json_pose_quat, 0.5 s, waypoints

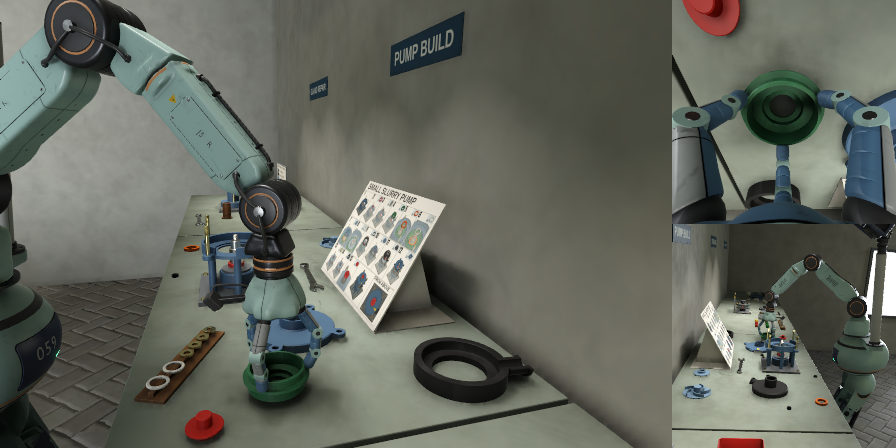R 512 -192 900, 1 0 -100, 43 91 1, 85, tips 0 -53 147, 44 23 147, -44 23 147. Base. Camera 496 -796 1258, 17 96 -22, 98 -17 1
{"arm": {"position": [0.512, -0.192, 0.900], "rotation": [0.005, 0.218, 0.976, 0.002], "gripper": 0.085, "thumb": [0.000, -0.053, 0.147], "index": [0.044, 0.023, 0.147], "middle": [-0.044, 0.023, 0.147]}, "base": [0.000, 0.000, 0.000]}

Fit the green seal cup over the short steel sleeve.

{"arm": {"position": [0.487, -0.056, 0.999], "gripper": 0.071, "thumb": [0.000, -0.044, 0.147], "index": [0.026, 0.016, 0.144], "middle": [-0.026, 0.015, 0.144]}}
